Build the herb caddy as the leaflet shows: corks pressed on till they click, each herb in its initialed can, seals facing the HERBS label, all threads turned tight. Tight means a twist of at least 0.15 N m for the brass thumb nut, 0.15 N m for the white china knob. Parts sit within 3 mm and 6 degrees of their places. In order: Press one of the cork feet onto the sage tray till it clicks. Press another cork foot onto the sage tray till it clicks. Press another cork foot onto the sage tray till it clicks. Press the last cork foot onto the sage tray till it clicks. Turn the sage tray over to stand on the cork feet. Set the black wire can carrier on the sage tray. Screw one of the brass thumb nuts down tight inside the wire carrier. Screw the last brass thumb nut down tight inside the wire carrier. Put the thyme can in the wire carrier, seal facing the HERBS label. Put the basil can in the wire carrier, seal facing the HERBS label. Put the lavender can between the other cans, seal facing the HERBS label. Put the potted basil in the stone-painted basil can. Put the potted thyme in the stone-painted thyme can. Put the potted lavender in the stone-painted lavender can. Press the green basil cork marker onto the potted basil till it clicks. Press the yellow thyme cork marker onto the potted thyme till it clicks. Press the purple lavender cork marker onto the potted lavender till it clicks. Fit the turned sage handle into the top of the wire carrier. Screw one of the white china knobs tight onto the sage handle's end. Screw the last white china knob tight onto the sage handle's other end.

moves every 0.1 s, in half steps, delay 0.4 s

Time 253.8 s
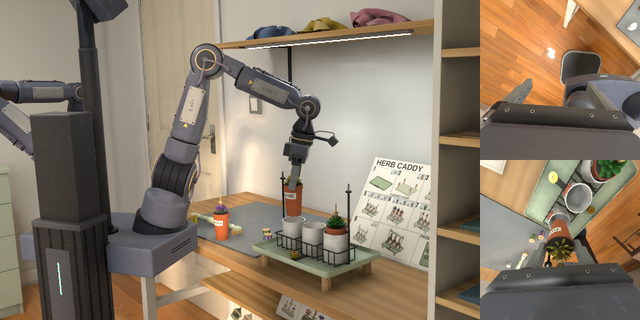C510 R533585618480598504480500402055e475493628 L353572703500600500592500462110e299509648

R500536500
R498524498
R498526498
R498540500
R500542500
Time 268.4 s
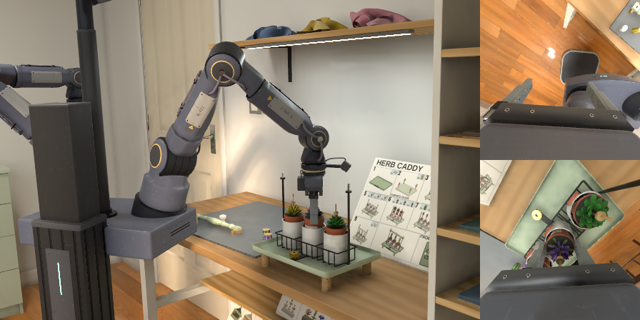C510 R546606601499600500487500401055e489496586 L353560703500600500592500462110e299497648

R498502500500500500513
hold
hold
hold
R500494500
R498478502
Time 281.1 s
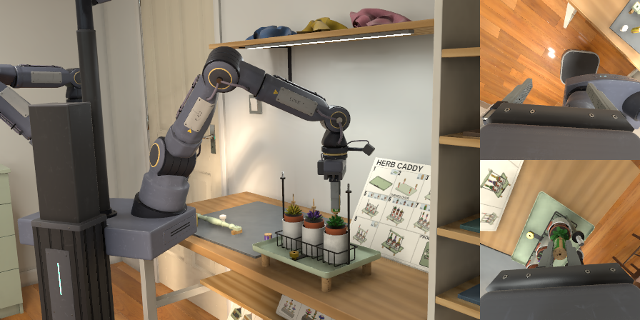C510 R558592585500600500474500404023e488499580 L353560703500600500592500462110e299497648

hold
hold
hold
hold
hold
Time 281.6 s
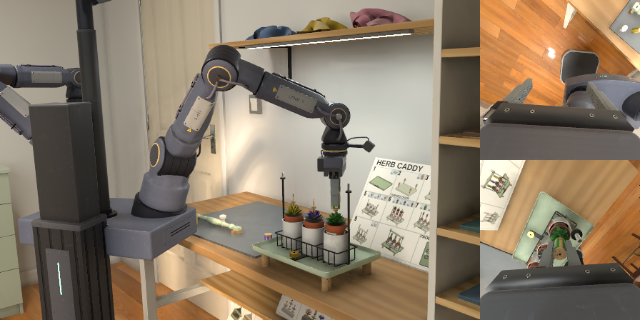C510 R558590585500600500474500404023e487498580 L353560703500600500592500462110e299497648

R498506502
R496514503
R496512501
hold
hold
R500500502500500500517
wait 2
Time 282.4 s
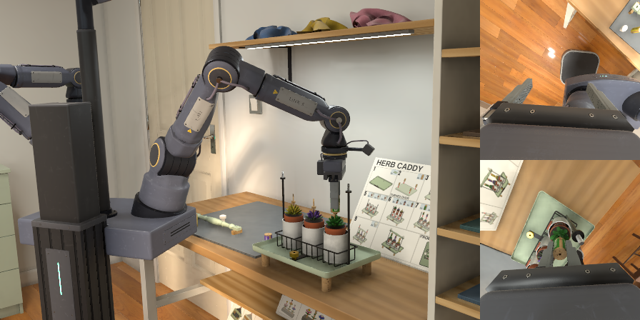C510 R558592585500600500474500404023e488499580 L353560703500600500592500462110e299497648

R498500500
hold
hold
R500484500
R500458500e489482520
R498428500
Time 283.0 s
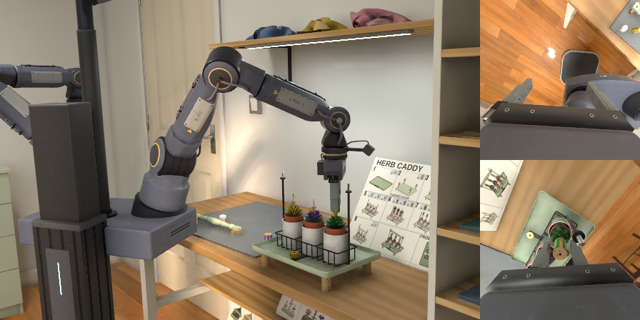C510 R558592585500600500474500404040e488499580 L353560703500600500592500462110e299497648

R498400500
R484396517500498500500
R460412543500494500500
R443442564500492500500
R435474575500490502500
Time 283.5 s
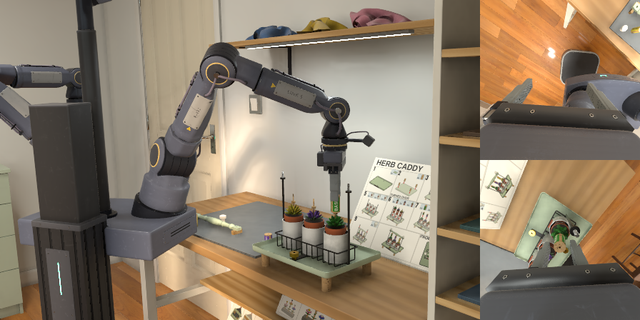C510 R558584585500600500474500404040e485495583 L353560703500600500592500462110e299497648

R432496580500488502500e468462679
R426506585500486502500e462484670
R420506594500484500500
R415516592500482500500
R415520592500480502500
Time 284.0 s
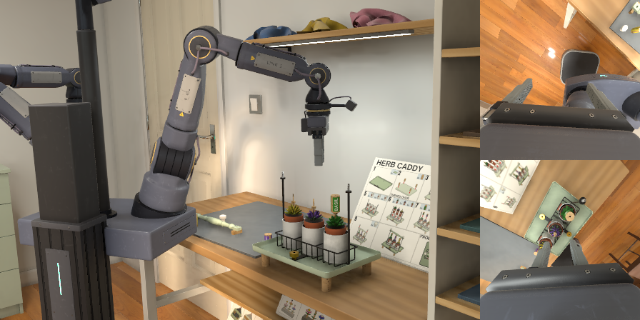C510 R547564597501600500479500402040e474481609 L353560703500600500592500462110e299497648

R415522592500480502500
R415524592500480502500
R415528592500480502500
R414532595500478502500e410512518
R419532590500478502500e418508495
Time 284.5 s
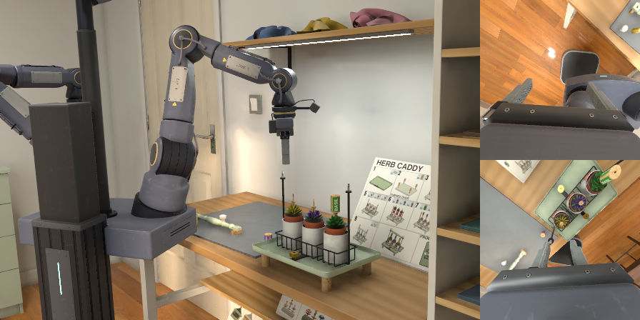C510 R526568622501600500495500400040e457480646 L353560704500600500592500462110e299497648

R419534590500476502500
R419536590502478502500
R419538590502478502500
R421540589500478502500
R421544589500478502500
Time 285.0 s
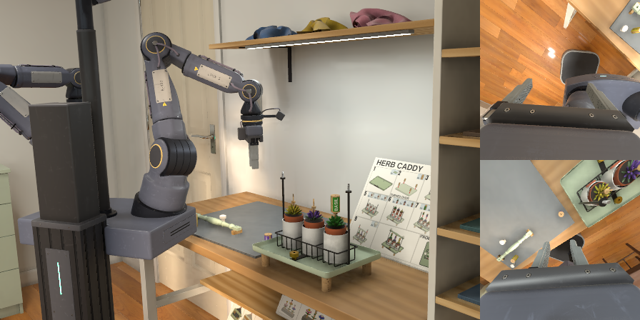C510 R503575648501600499515499401040e432484655 L353560704500600500592500462110e299497648

R423546589500480502500e457524511
R423548589502480502500e460528518
R425552589502480502500
R425558587502482502500
R426564585502484502500e471540535
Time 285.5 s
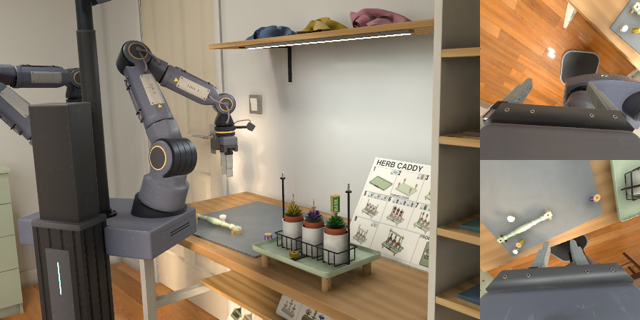C510 R481586673501600499536499407040e415489655 L353560704500600500592500462110e299497648

R430570580500486502500e474548541
R438580571500488502500e481550548
R450584557502492502500e489550548
R469576535502496502500e497542543
R488560514502498502500e505530534
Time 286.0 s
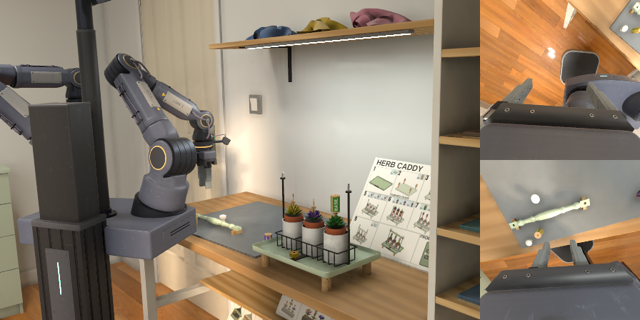C510 R461601696501600499551499414040e405499663 L353560704500600500592500462110e299497648

R499534504
hold
hold
R500498498
hold
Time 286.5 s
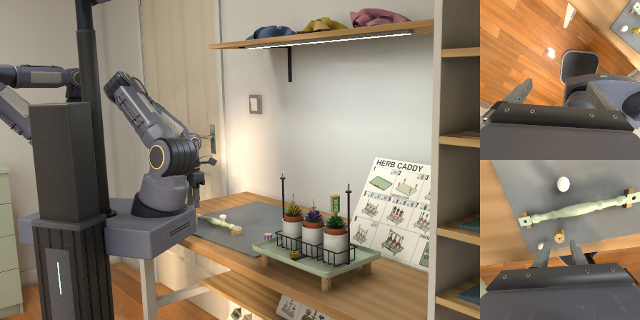C510 R449622709501600499557499418040e401512674 L353560704500600500592500462110e299497648

hold
R502500498
R503500495
hold
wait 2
R502514498
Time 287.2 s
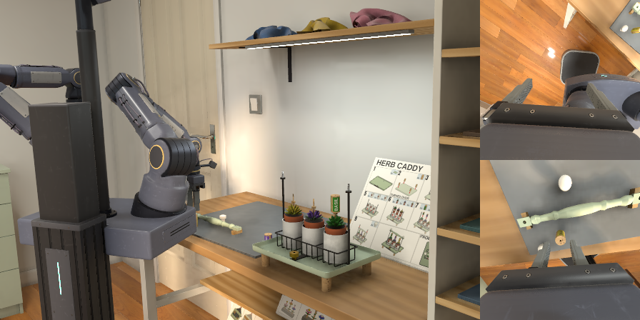C510 R449623709500600500557500418040e402512675 L353560704500600500592500462110e299497648

R502530498
R502540498
R502542498
R502540498e506524523
R502532498e505522519
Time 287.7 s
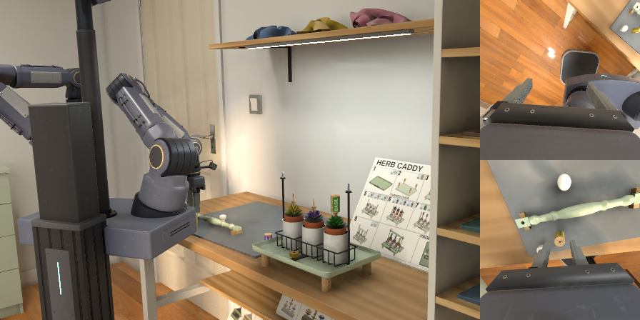C510 R449625708500600500557500418040e402513676 L353560704500600500592500462110e299497648

R502518498e506512511
Re503504504
hold
hold
R502498498500500500460
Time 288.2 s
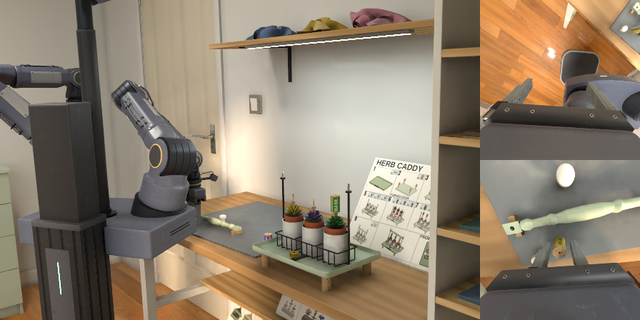C510 R450636708500600500557500418040e404519682 L353560704500600500592500462110e299497648

hold
hold
hold
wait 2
R500496498
R502474498
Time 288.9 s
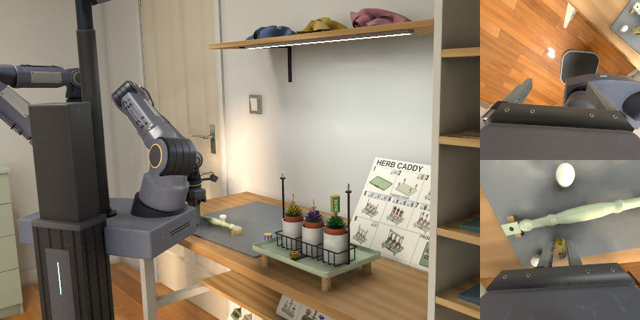C510 R450636708500600500557500418023e404519682 L353560704500600500592500462110e299497648

R503448495
R514422484500506502500e493456459
R526404470500514500500e494448448
R541398453500522500500e501444445
R553404441500532500500e508448450
R562412429498538500500e511456456
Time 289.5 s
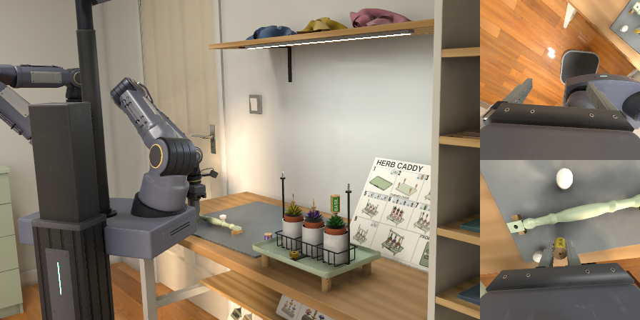C510 R450630708500600500557500418023e404515679 L353560704500600500592500462110e299497648

R565418425498544500500e512464464
R569424422498548500500e514472473
R572428420498552500500e516478483
R574434417498554498500e519484495
R576438415498556498500e525488506
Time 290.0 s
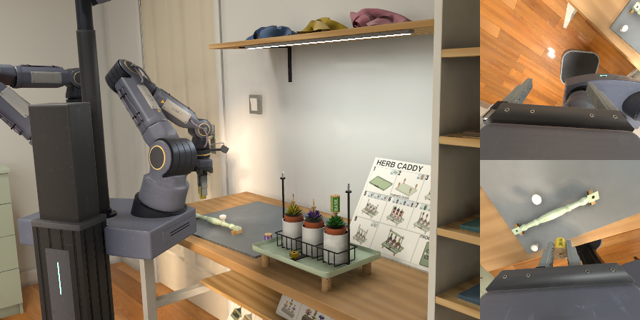C510 R461605696500600501536501407023e405501665 L353560704500600500592500462110e299497648

R577442413498558500500e537490516
R577446413498558500500e548492525
R579448412498558498500
R583450410500560498500
R583456410500558500500
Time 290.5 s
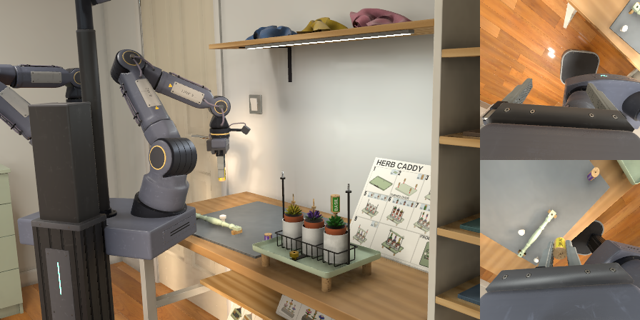C510 R480585675500600500488500401023e411495661 L353560704500600500592500462110e299497648

R583460408498556500500
R582466406498554498500
R582474406498552498500
R584484406500548498500
R583496408500542498500
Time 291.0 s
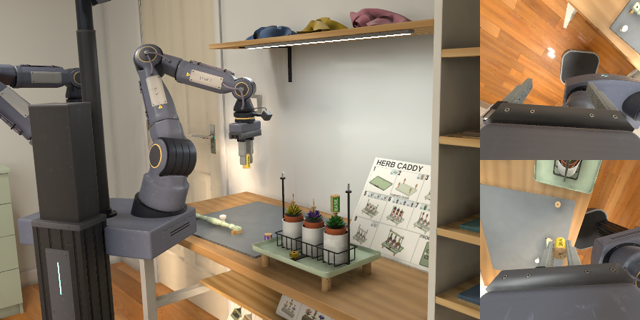C510 R502572651499600501438500421023e429491667 L353560704500600500592500462110e299497648

R576520415500536498500
R562544429500530500500
R538556458500518498500
R514552486
R502532500 L498500500
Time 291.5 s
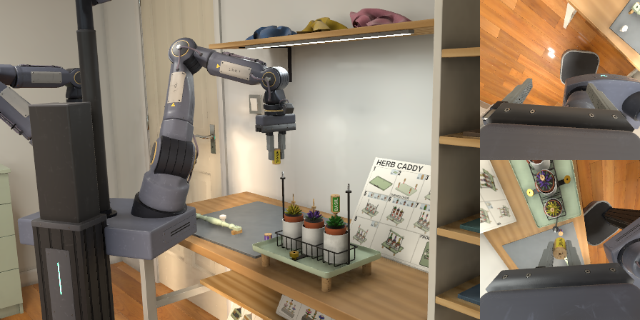C510 R524566627500600500409500458023e458487663 L353560704500600500592500462110e299497648

R500510502
hold
hold
hold
hold
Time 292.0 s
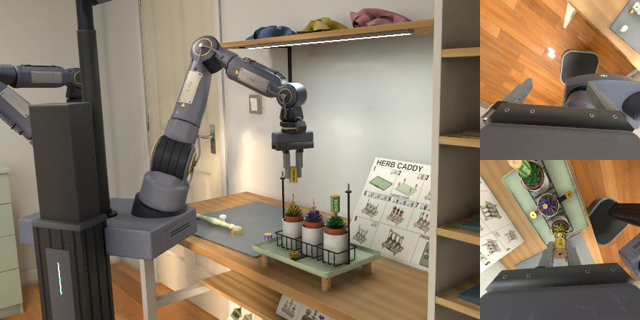C510 R533578617500600500404500471023e473487656 L353560703500600500592500462110e299497648

R498500500
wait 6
R498510500
R498522502
R498528502
R498526500
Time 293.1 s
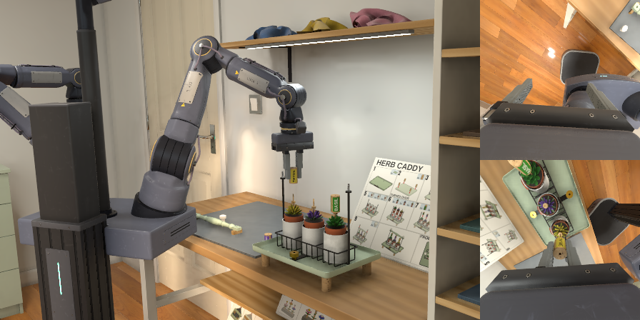C510 R533578617500600500404500471023e473487656 L353560704500600500592500462110e299497648

R500522498
R500518500
R500516500
R500514500
R500510500
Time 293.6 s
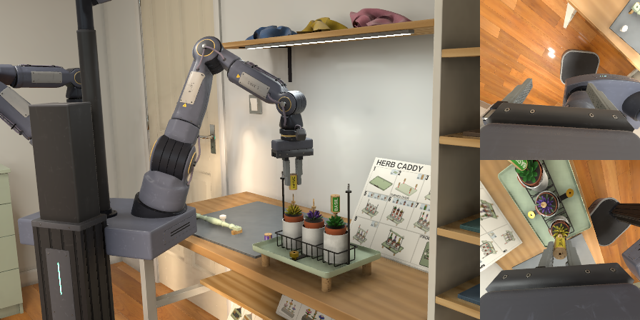C510 R533584617500600500404500471023e475488655 L353560704500600500592500462110e299497648

R498502498
hold
hold
R500510498
R500520498
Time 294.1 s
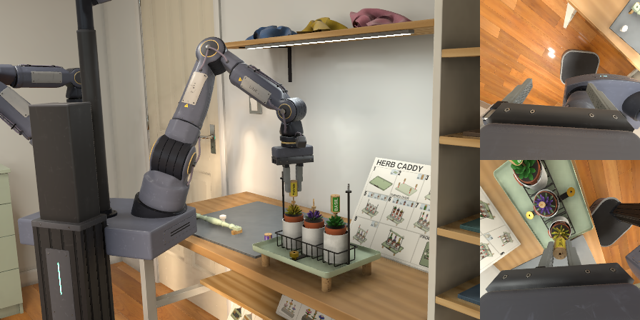C510 R533588618500600500404500471023e477489655 L353560704500600500592500462110e299497648

R500524498
R500524500
R500520500
R500522500
hold
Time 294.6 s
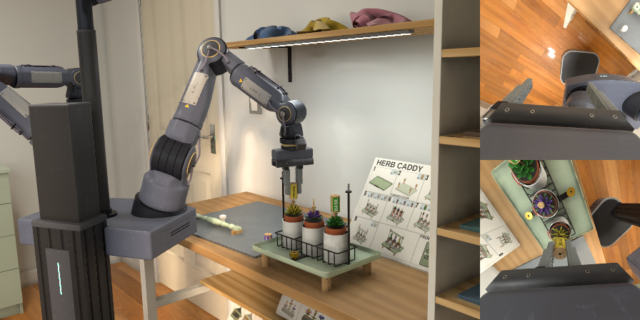C510 R533590617500600500404500471023e479489654 L353560704500600500592500462110e299497648

hold
R500512500
R500502500
R500494500
R500486500
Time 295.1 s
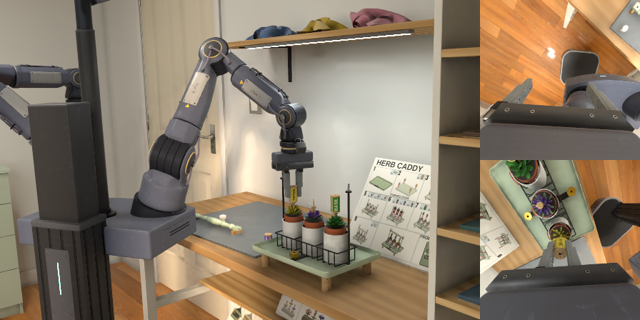C510 R533592617500600500404501471023e480489654 L353560704500600500592500462110e299497648

R498486498
hold
hold
hold
hold
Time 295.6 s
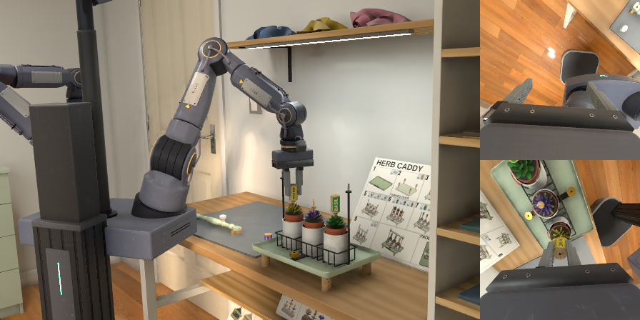C510 R533590618500600500404500471023e479489654 L353560704500600500592500462110e299497648

hold
hold
R500508498
R500514498
R500510498
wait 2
R498502500500500500517
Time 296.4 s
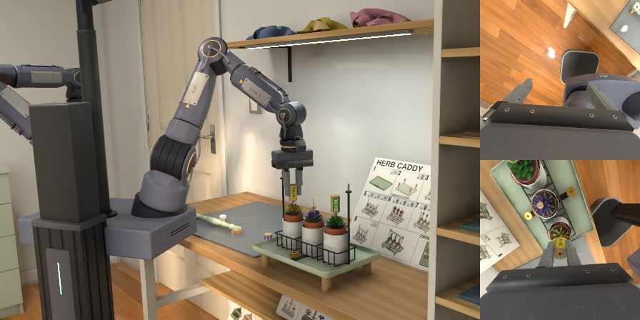C510 R533591617500600500404500471023e479489654 L353560704500600500592500462110e299497648

hold
hold
hold
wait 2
R500486498
R500462498
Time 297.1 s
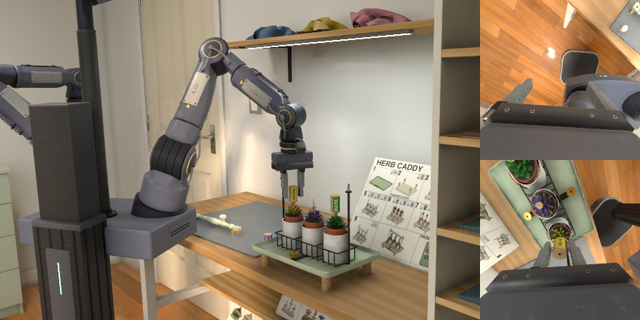C510 R533592617500600500404500471040e479489654 L353560703500600500592500462110e299497648

R497432505500498500500
R490406514500496500500e447492525
R475412534500490500500e435498539
R455438564500480502500
R444484582500474502500
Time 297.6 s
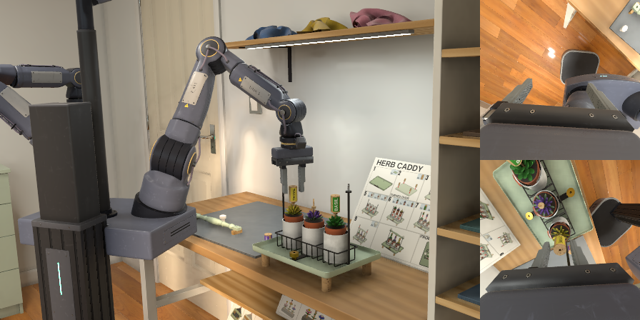C510 R533586617500600500404500471040e477488654 L353560703500600500592500462110e299497648

R444538582500474500500
R454582566500476500500
R465604548500478502500
R475616534500480502500
R483620523500484500500
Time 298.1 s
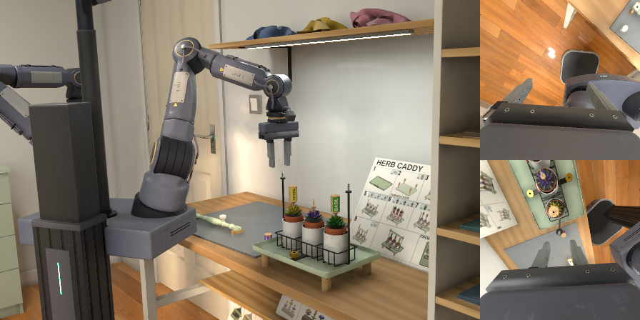C510 R523573632500600500410501456040e458488664 L353560704500600500592500462110e299497648

R490618516500488500500e577518502
R493612509502492500500e588528504
R496596503502494500500
R500572498
R500546498
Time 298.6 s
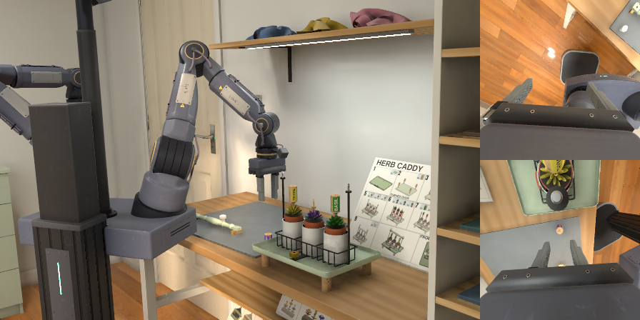C510 R515603643499600499420499440040e461490666 L353560704500600500592500462110e299497648

R498518500
hold
hold
hold
hold
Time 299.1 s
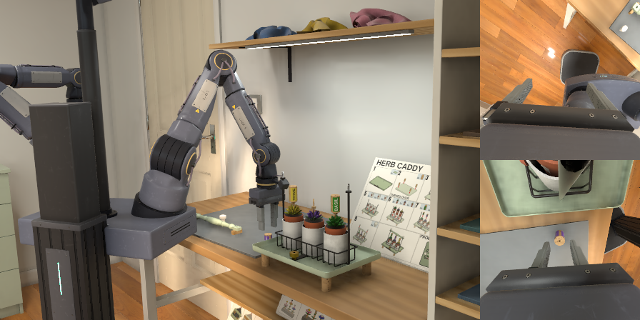C510 R514623644499600500422499438040e481498667 L353560704500600500592500462110e299497648

R502524498
R504548497500500498500
R504556497
R500550500
R500530500
hold
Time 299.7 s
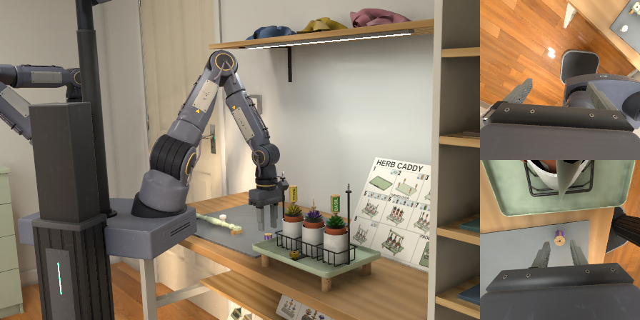C510 R514625644499600500422500438040e483499667 L353560704500600500592500462110e299497648

hold
R498498498
hold
R500498498500500500460
hold
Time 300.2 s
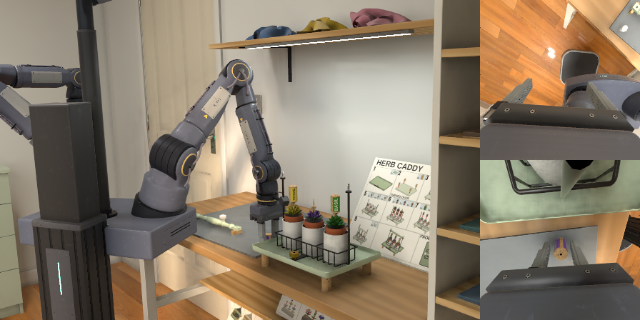C510 R515636644500600500422500438040e493505666 L353560704500600500592500462110e299497648

hold
hold
hold
hold
R498496498
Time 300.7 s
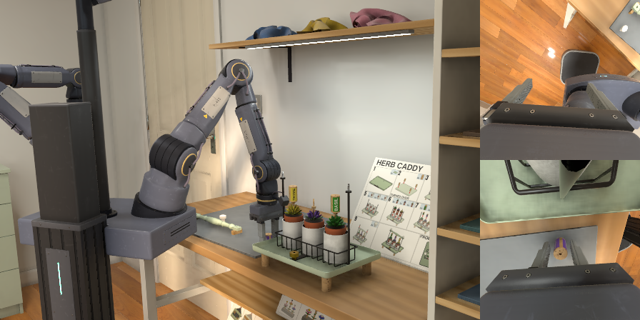C510 R515636644500600500422500438040e493505666 L353560704500600500592500462110e299497648

R498470498
R500440498e444464507
R502408498500498500500e417448503
R502386498500494500500e398442496
R503376493500490500500e393446487
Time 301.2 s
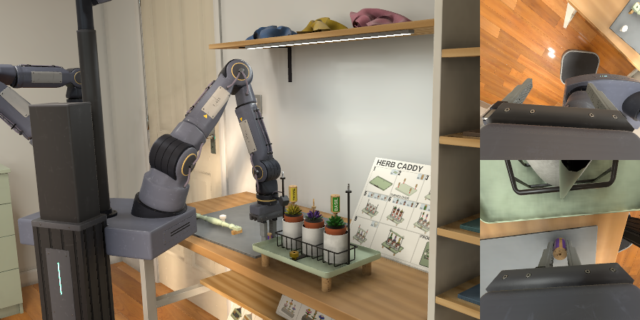C510 R515635644500600500422500438023e493505666 L353560704500600500592500462110e299497648

R506370489500488500500e396454480
R511368482498484500500e410466480
R515368477498480502500e426474479
R520372471500476502500e448480476
R526374461500474500500e467482471
